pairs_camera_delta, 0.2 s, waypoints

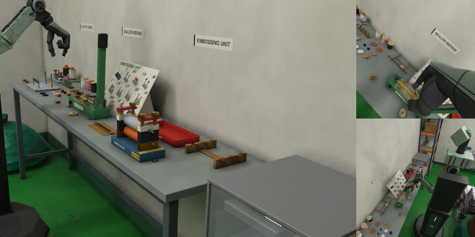R -618 -339 1988, -6 97 24, 71 -13 69, 22, tips 19 28 148, 20 85 150, 8 52 89, -13 49 79. Base. Camera 534, 3 -96 -26

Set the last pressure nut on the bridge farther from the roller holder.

position x=+0 y=+8 z=+1 rotation rx=+0.0 ry=+0.0 rz=+0.0 grip=+1 thumb thumb_x=+0 thumb_y=+0 thumb_z=+0 index index_x=+0 index_y=+0 index_z=+0 middle middle_x=+0 middle_y=+0 middle_z=+0 ring ring_x=+0 ring_y=+0 ring_z=+0 | base forward=+0 left=+0 turn_left=+0.0
